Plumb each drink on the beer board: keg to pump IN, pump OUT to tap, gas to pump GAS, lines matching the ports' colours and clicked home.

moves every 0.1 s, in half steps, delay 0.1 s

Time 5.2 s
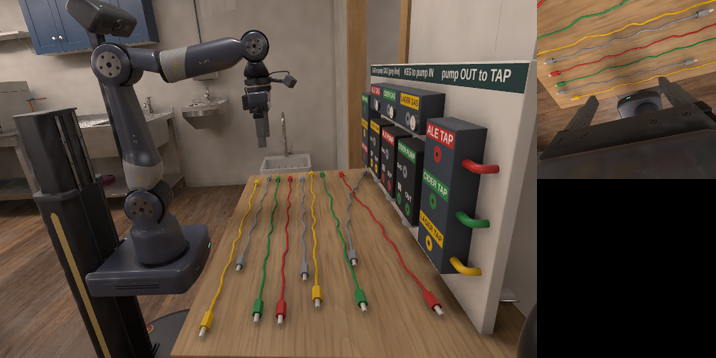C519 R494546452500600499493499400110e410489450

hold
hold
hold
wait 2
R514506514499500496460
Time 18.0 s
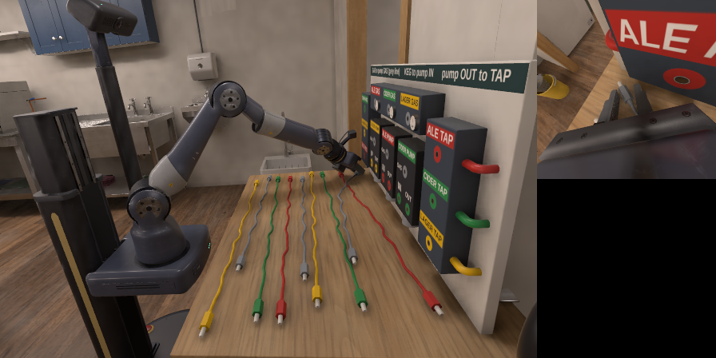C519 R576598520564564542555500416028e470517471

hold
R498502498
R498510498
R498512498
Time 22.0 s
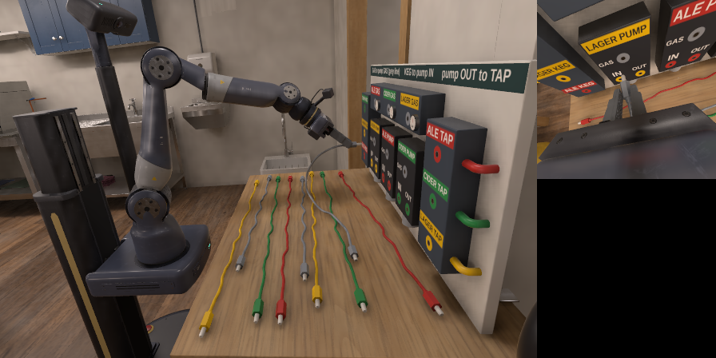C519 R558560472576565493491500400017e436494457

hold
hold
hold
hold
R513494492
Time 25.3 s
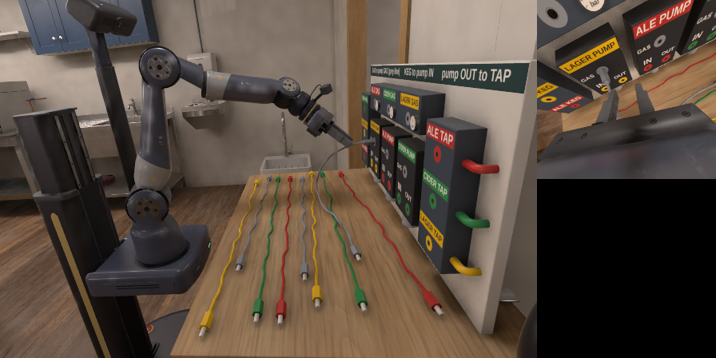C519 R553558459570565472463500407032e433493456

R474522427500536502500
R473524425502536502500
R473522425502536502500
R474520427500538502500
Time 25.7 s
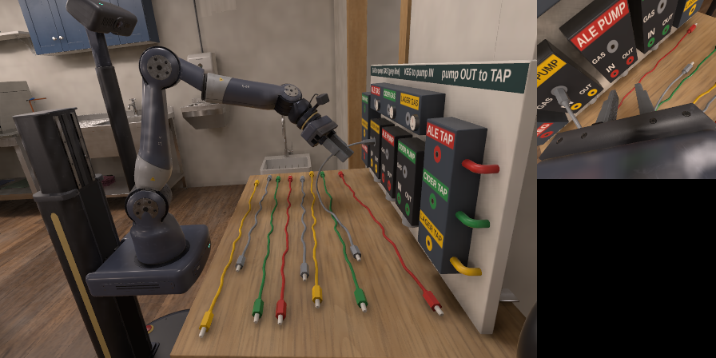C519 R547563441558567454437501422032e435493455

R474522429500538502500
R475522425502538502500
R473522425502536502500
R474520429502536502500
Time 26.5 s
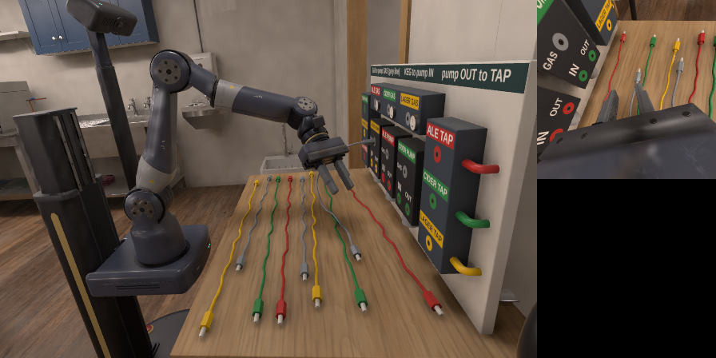C519 R537574410523570433405501468032e444497450

R489538445500536500500
R495544458500534500500
R502542473502528500500
R505536483502522500500
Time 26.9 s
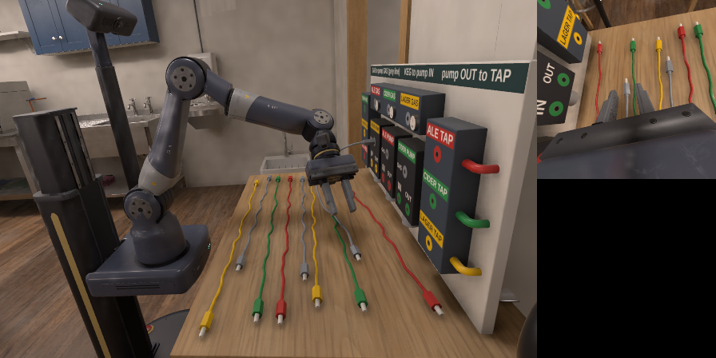C519 R536583402507571430400501491032e455502448

R503522491500512500500
R500508498500504500500
R498498500
hold
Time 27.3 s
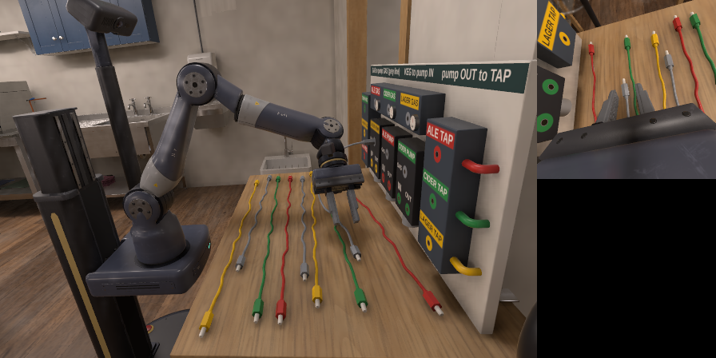C519 R537585401504571429400501495032e458505447

R498498498500500500475
R500502490
R504510473500502500500
R505518459500504502500
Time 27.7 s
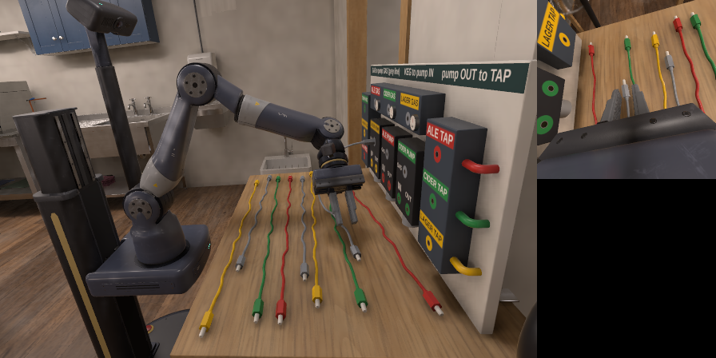C519 R537586398504571429400501496013e460505446

R507520448500506502500
R508522442500506500500
R508526442500504500500
R505530457500504500500
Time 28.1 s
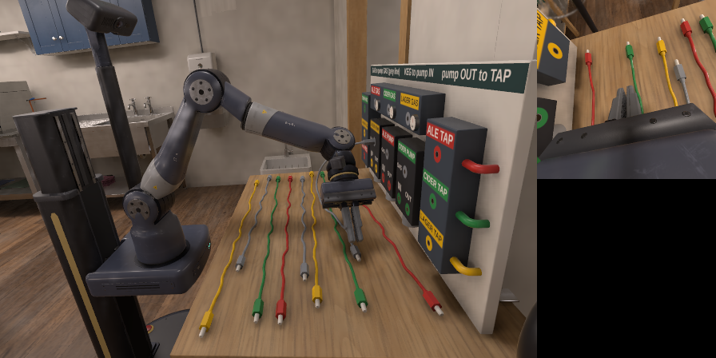C519 R539592385500571430400499500005e465510440

R503536471
R502536486
R499534496500500500526
R498522500
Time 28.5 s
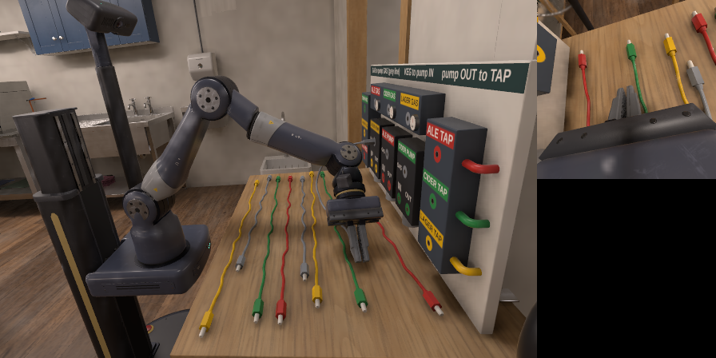C519 R540600382499571430400499501009e469514438

R498508500
hold
hold
hold
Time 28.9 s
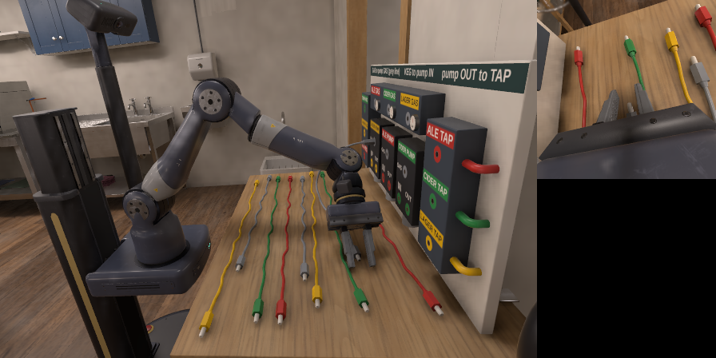C519 R540600383499571430400499501031e469514438

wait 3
R498498511
R499498529
R499498543
R498500551
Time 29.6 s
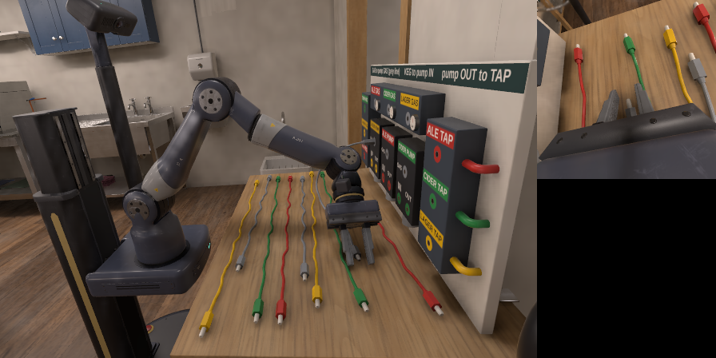C519 R540600388499571430400499501031e469513440

R497500543
R498500525
R499500508
hold
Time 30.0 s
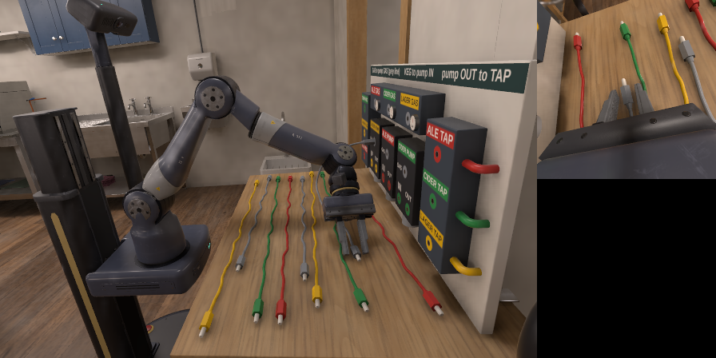C519 R540601394499571429400499501031e469513443

R498500500
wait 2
R499500494
R497502482498500498469
R497502480
R498502486
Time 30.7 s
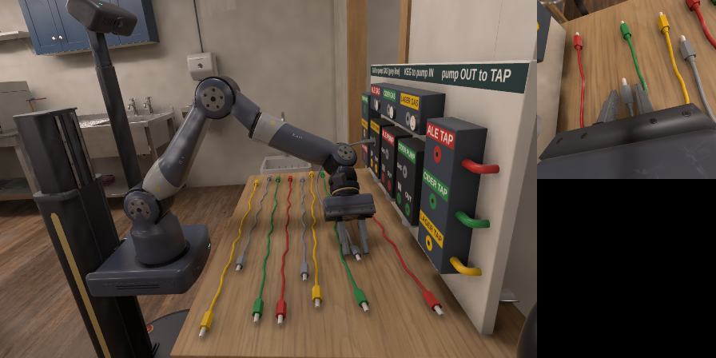C519 R540601393500570429400500501026e469513443

hold
hold
hold
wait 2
R499482496
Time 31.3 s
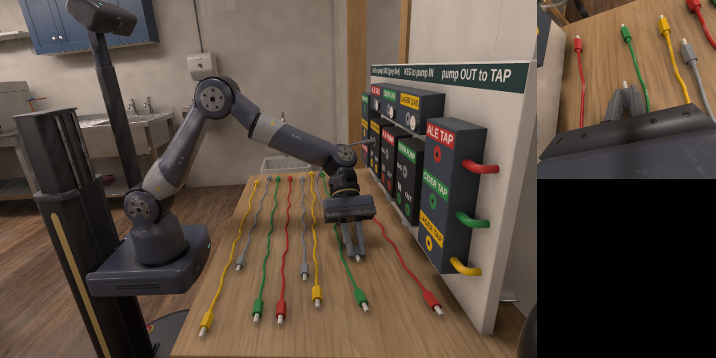C519 R540601392499570429400500501015e469513442

R499456496500496500500
R500426500502484500500
R498408502500472500500
R499400506500466500500
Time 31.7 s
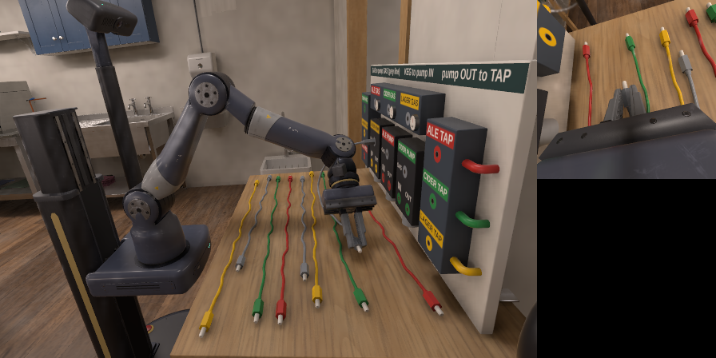C519 R540589392505571429400500493015e461506443

R500400510500464500500
R500402510500464500500
R502402510500462500500
R502402510502462498500
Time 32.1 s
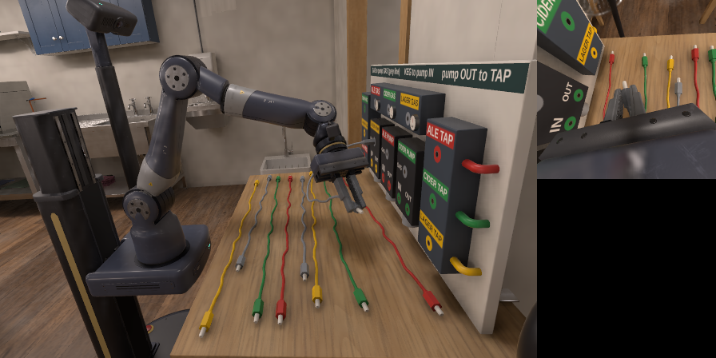C519 R540565394526571434407500462015e445497445

R500400512502462498500
R500404512500462500500
R502400512500462500500
R500404510500462500500
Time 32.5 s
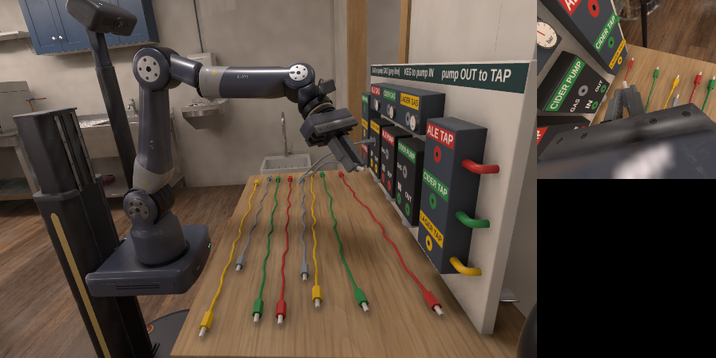C519 R541546396543571444420500440015e432492445

R500402512500462500500
R502408514500462500500
R506422513500462500500
R510440511498460500500
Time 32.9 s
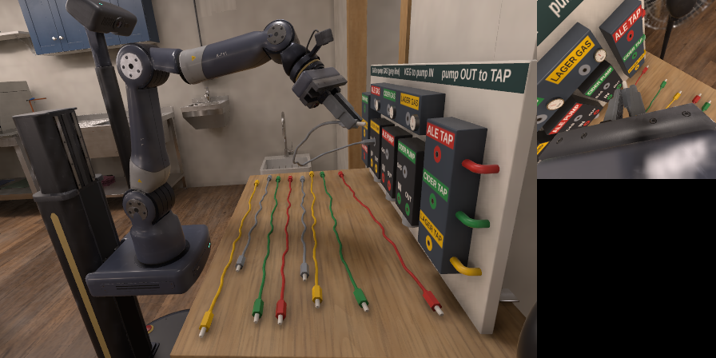C519 R542524399558571460443501418015e426491445

R514464512498462500500
R520492513500462498500
R526514512500462498500
R530536511500464500500
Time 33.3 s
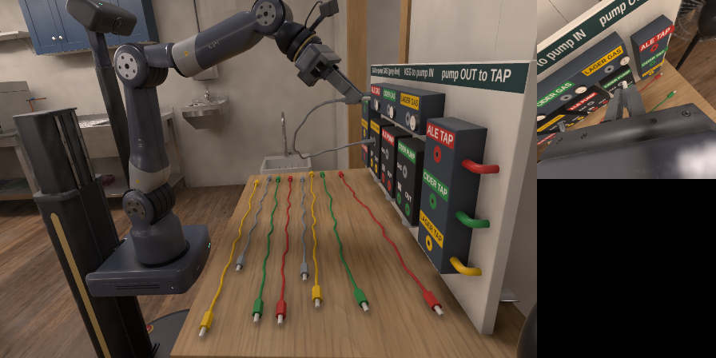C519 R545520402567570476466500406015e427491443

R532550511500466500500
R526550508500474500500
R519538505500482500500
R509520503500490500500
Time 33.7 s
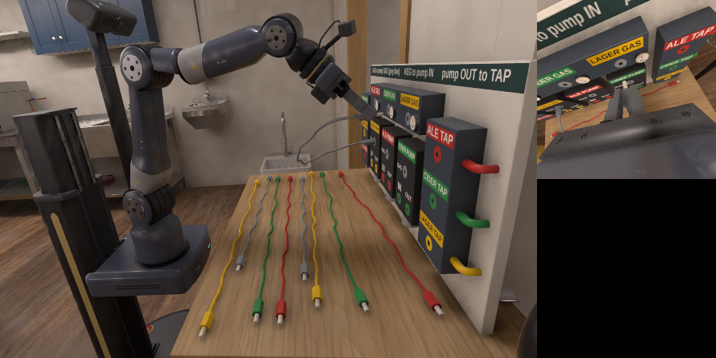C519 R552530404570571491488500401015e432493440

hold
R498498500
R498500500
hold
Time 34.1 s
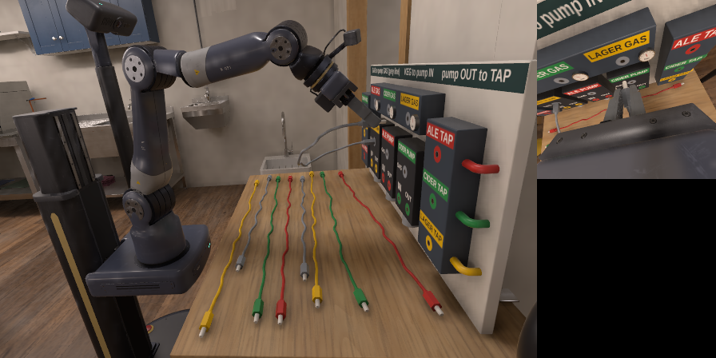C519 R553532404570571493490500400015e432493440

R500498500
R513492496
R527488489500498502500
R531492491
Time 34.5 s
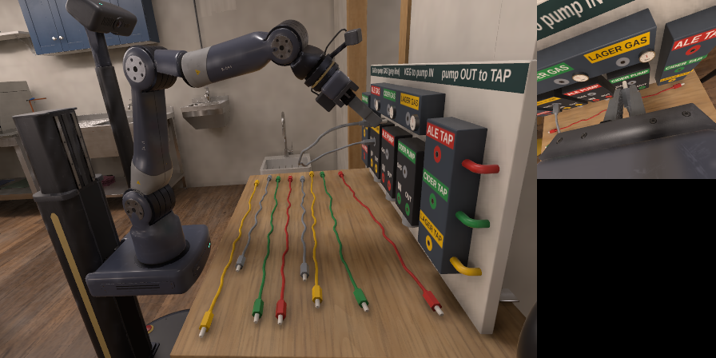C519 R555531404570571494491500400015e436494439

R530496495
R528498497500500498500
R528500497
R528498497
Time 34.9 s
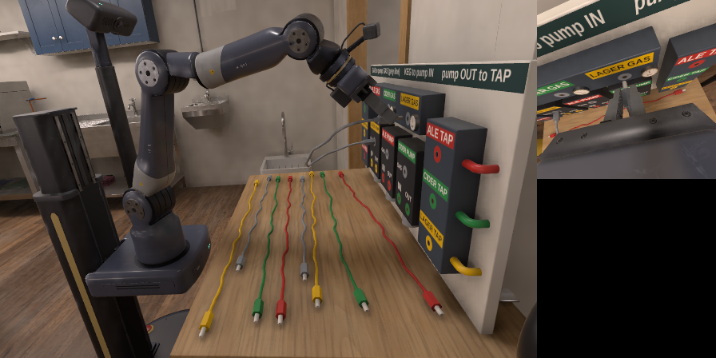C519 R561531402570571494491500400015e442497437

R526498498
R520496501
hold
hold
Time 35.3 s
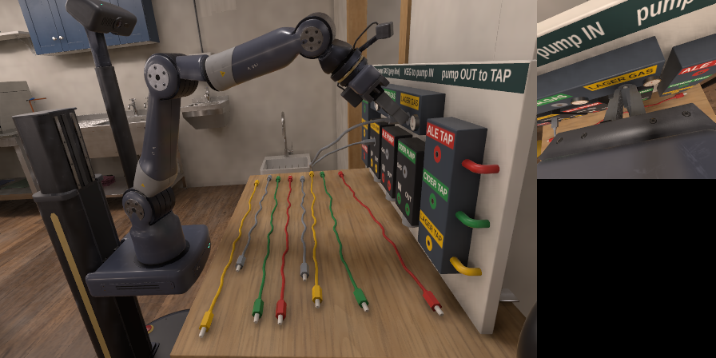C519 R565531402569572494491500400015e446499435

R512494502
R516494501
hold
R516496501
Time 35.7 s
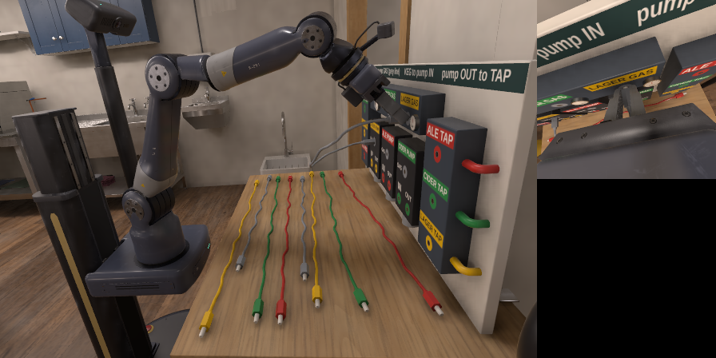C519 R565531402568573494491500400015e447499435

hold
hold
R521496503
R527496502
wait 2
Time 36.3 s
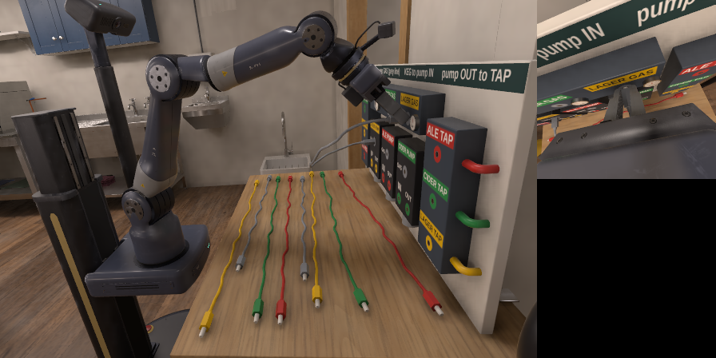C519 R565531402568573494491500400015e448500435

hold
R533496501
R536496500
hold
hold
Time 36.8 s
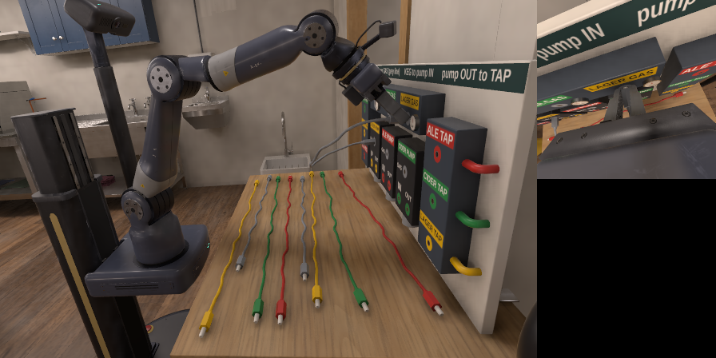C519 R565531402567574494491500400015e449500435

hold
R518498501499500494500
R500500502500500498500
R496500501500498500500
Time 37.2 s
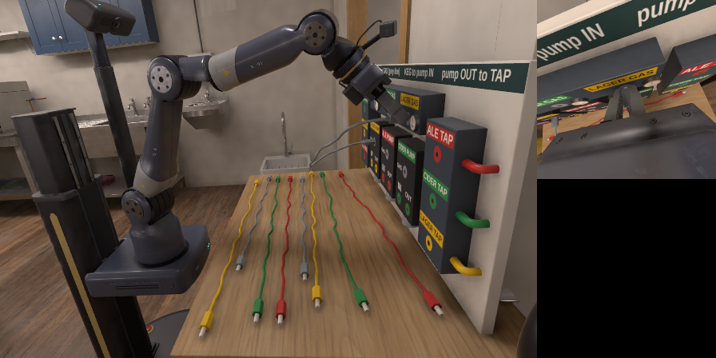C519 R565531402567574494491500400015e447499435

R498500502500498500510
R498500502500500500509
R500500498500500500500
hold
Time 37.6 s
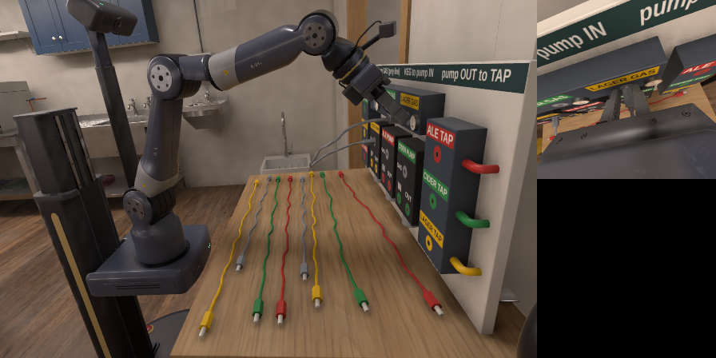C519 R565531402567574494491500400023e447499435

hold
R496498499
R492498501
R490498502
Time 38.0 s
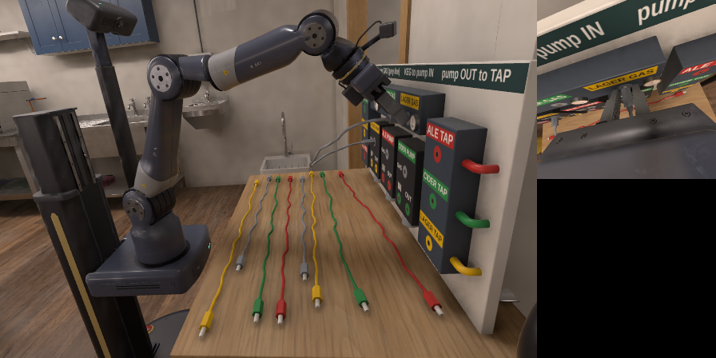C519 R564531402567574494491500400024e447499435

R490498502
hold
hold
R498500498500500500476
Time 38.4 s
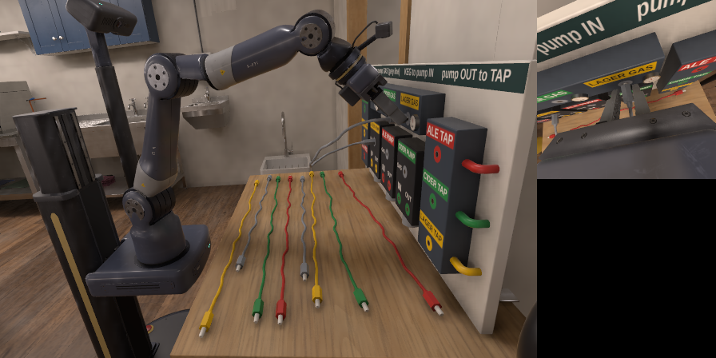C519 R563531402567574494491500400024e445498436

hold
hold
hold
hold
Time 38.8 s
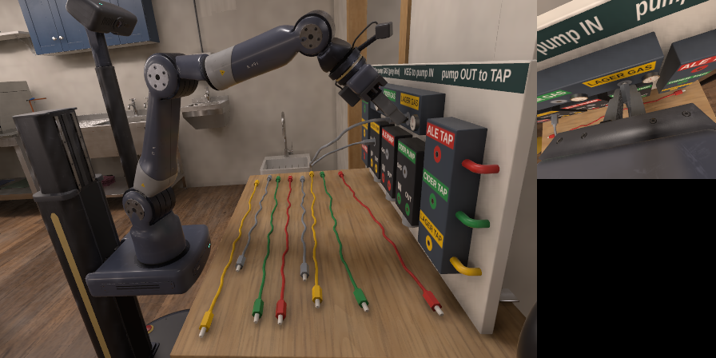C519 R563531402567574494491500400015e445498435

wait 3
R500498502
hold
R501498504
hold
hold
R509498503
R516498501
R526498500
R533498501
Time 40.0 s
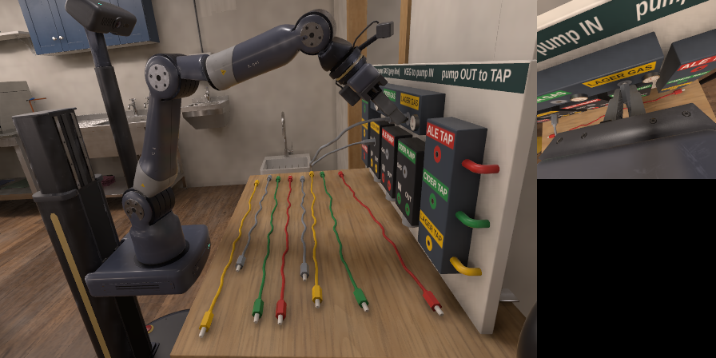C519 R563531402565575494491500400015e447500435

R535498500
hold
hold
hold
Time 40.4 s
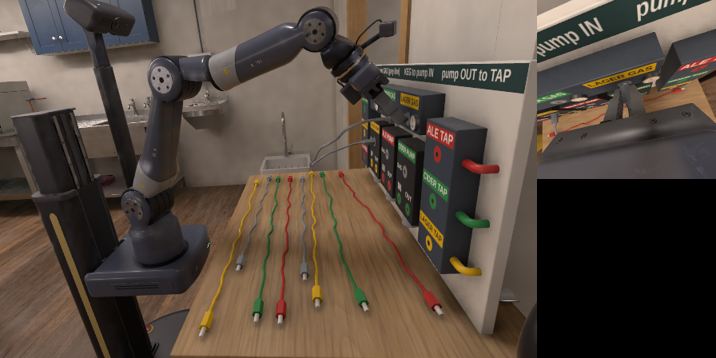C519 R564531402564577494491500400015e449500435

R536498500
R538498500
hold
hold
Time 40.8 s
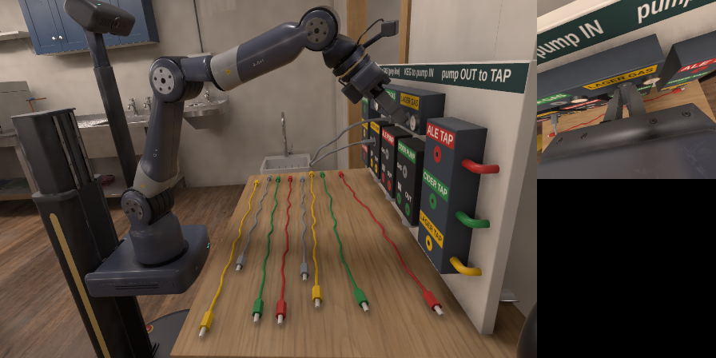C519 R564531402564577494491500400015e450501434

hold
R536500500
R538500500
R538500500
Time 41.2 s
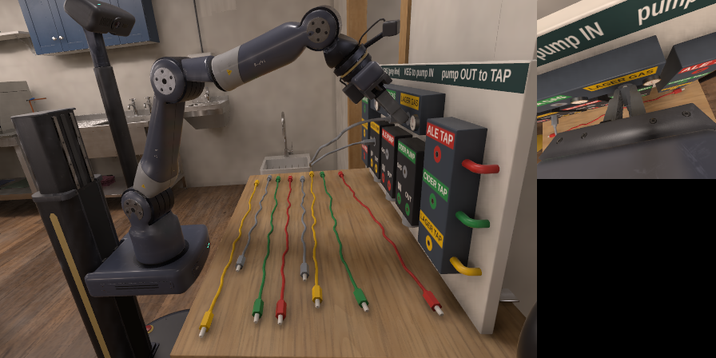C519 R565531402564577494491500400015e450501434

hold
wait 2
R527500502
R518500501
R511500502
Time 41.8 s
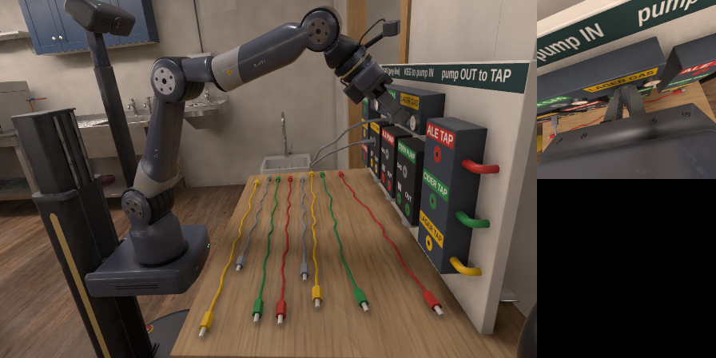C519 R565531401565576494491500400015e449501434

R503500504
hold
R503498504
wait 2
R501500504500498500500
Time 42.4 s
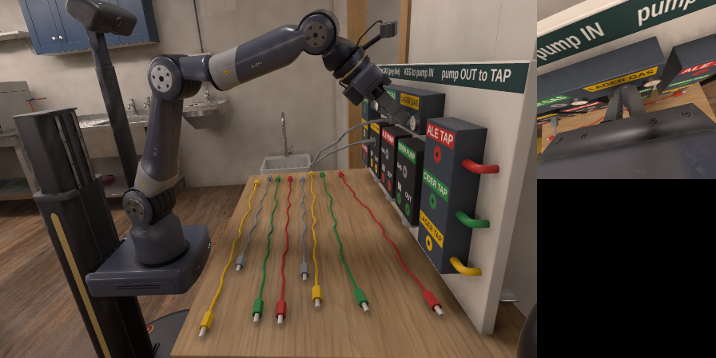C519 R565531402566574494491500400015e447499435

R499500504
hold
R497502505500500502510
hold
R498500502
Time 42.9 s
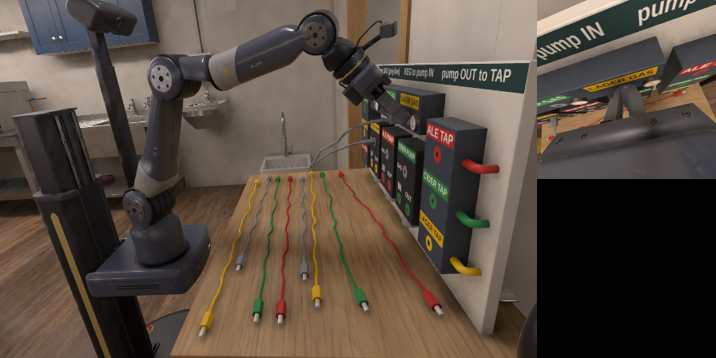C519 R565532402566575493491500400023e447499435

hold
hold
R494498501
R490498500
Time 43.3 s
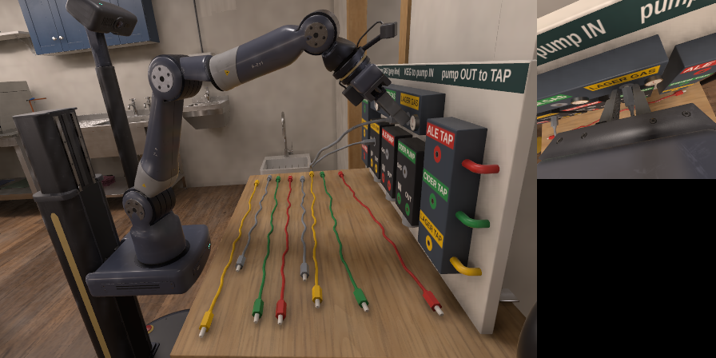C519 R565532402566575494491500400025e447499435

R486498500
R486498500
hold
hold
